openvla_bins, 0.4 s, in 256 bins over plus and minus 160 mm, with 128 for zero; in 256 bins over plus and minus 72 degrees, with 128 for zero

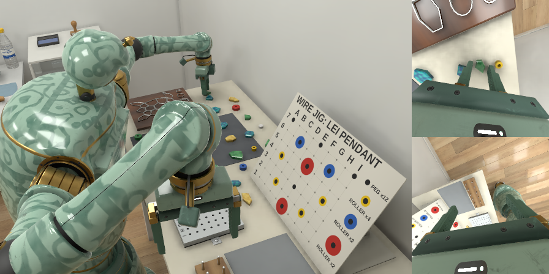R -13 163 649, 6 82 57, -97 18 -15, 110. L -2 -204 1703, 7 82 56, 22 -56 80, 34. Base. Camera 812, -5 -83 -56

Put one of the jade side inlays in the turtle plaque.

128 128 128 128 128 128 255 128 133 131 128 128 128 79 128 128 128
